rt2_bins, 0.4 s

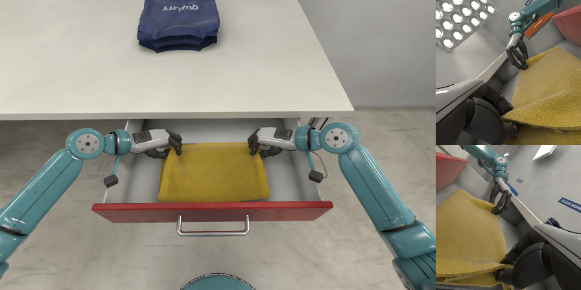R 515 -107 708, 14 30 -94, 40 85 33, 1, tips 14 34 125, 19 50 125, 4 51 126. L 514 129 705, 17 -34 -93, -42 83 -38, 4, tips 16 -39 122, 22 -58 125, 4 -58 124. Base. Head 0 56. Camera 197 0 1219, 56 0 -83, 0 -100 0

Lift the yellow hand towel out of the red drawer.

0 122 128 142 128 128 128 255 128 128 128 128 128 128 128 128 128 121 128 144 131 130 128 255 128 128 128 128 128 128 128 128 128 128 128 128 128 128
